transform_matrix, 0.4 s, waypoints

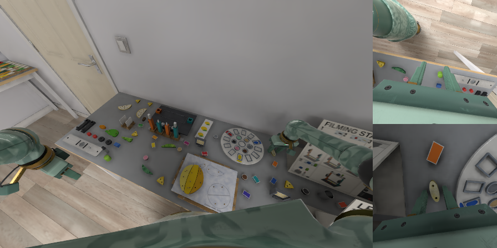R 381 -559 16, -1 -1 -100, 23 97 -1, 37. L 329 395 190, -1 0 -100, 51 86 -1, 43. Base. Head -8 50. Camera 113 -11 667, 64 -9 -77, -14 -99 0
right matrix: -0.974 0.227 -0.008 0.381 0.227 0.974 -0.007 -0.559 0.007 -0.009 -1.000 0.016; gripper: 0.037
left matrix: -0.862 0.507 -0.006 0.329 0.507 0.862 -0.002 0.395 0.004 -0.005 -1.000 0.190; gripper: 0.043
base: 0.000 0.000 0.000
head: -0.141 0.874

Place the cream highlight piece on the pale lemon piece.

right matrix: -0.974 0.227 -0.008 0.381 0.227 0.974 -0.008 -0.559 0.006 -0.010 -1.000 0.015
